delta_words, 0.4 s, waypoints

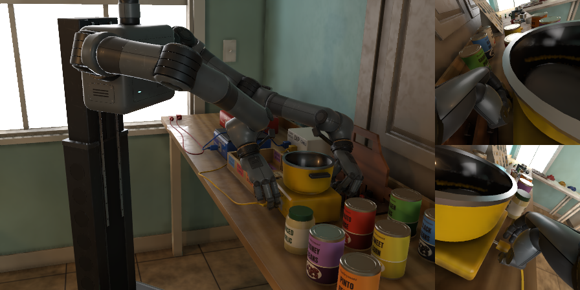R 153 526 1126, 23 97 5, 21 0 -98, 32, tips 17 23 123, 26 71 124, 6 71 125, -13 40 66. L 347 527 1160, -35 92 -16, -54 -6 84, 0, tips 24 -43 81, 23 -46 123, 6 -44 75, -13 -40 67. Base. Camera 574, 0 31 95, 100 -1 0

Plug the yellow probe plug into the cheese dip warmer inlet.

R left 1 down 4 tipaway 0 open 1t500500500i500500500m500500500r500500500 L away 1t500499499i500501500m500500501r500500501 B500500500
